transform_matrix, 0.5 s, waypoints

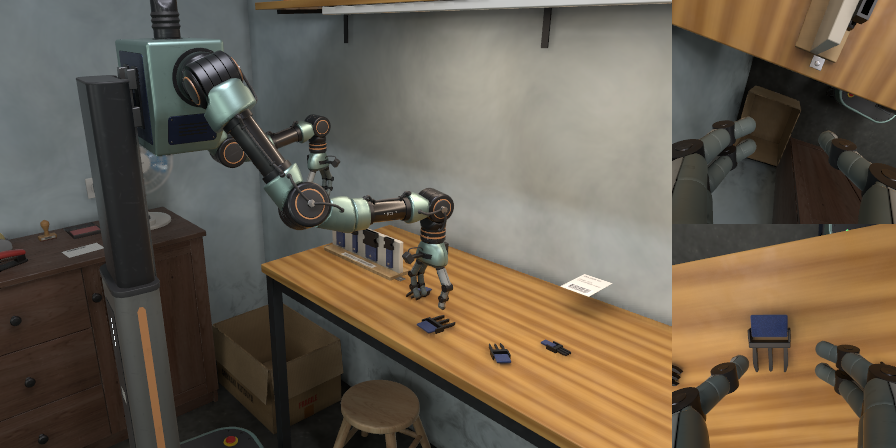R 506 -439 76, -2 -1 -100, -1 100 -1, 63, tips 0 -42 146, 12 38 146, -12 38 146. L 583 245 160, 0 0 -100, -91 -41 0, 60, tips 0 42 146, 12 -35 147, -12 -35 147. Base. Camera -345 -1432 724, 48 81 -33, 86 -52 -2
right matrix: -1.000 -0.013 -0.021 0.506 -0.013 1.000 -0.010 -0.439 0.021 -0.010 -1.000 0.076; gripper: 0.063; thumb: 0.000 -0.042 0.146; index: 0.012 0.038 0.146; middle: -0.012 0.038 0.146
left matrix: 0.412 -0.911 -0.004 0.583 -0.911 -0.412 0.001 0.245 -0.003 0.003 -1.000 0.160; gripper: 0.060; thumb: 0.000 0.042 0.146; index: 0.012 -0.035 0.147; middle: -0.012 -0.035 0.147
base: 0.000 0.000 0.000

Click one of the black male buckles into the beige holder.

right matrix: -1.000 0.017 0.000 0.505 0.017 1.000 -0.001 -0.463 0.000 -0.001 -1.000 0.065; gripper: 0.073; thumb: 0.000 -0.045 0.145; index: 0.012 0.045 0.146; middle: -0.012 0.045 0.146
left matrix: 0.415 -0.910 -0.002 0.583 -0.910 -0.415 0.001 0.246 -0.002 0.002 -1.000 0.160; gripper: 0.038; thumb: 0.000 0.024 0.143; index: 0.012 -0.023 0.145; middle: -0.012 -0.023 0.145
